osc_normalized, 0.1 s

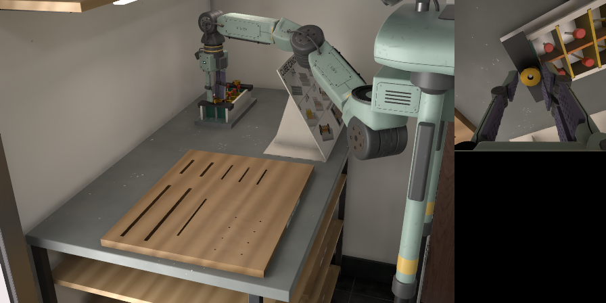R 826 -298 105, 0 0 -100, -34 -94 0, 35. Base. Camera 1 1219 690, 42 -81 -42, -89 -45 -3

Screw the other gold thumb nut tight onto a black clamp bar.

[-0.001, -0.003, 0.002, -0.001, 0.000, 0.343, 0.41, 0.000, 0.000, 0.000]
